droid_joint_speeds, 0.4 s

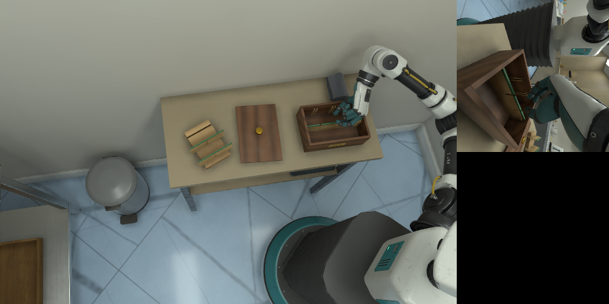R joints 21 72 100 129 -103 -133, 392 -356 962, 41 53 -74, -80 60 -1, 17, tips 15 31 124, 24 63 125, 6 62 125, -10 40 66, -21 39 60. Torso joints 284. Base. Camera 437 275 2083, 16 -26 -95, -81 -59 3

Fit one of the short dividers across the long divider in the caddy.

[0.00, 0.01, 0.04, 0.00, 0.03, 0.03, 0.83, 0.000, 0.000, 0.000, 0.000, 0.000, 0.000, 0.000, 0.000, 0.000, 0.000, 0.000, 0.000, 0.000, 0.000, 0.000, 0.000, -0.004, 0.076, -0.066]
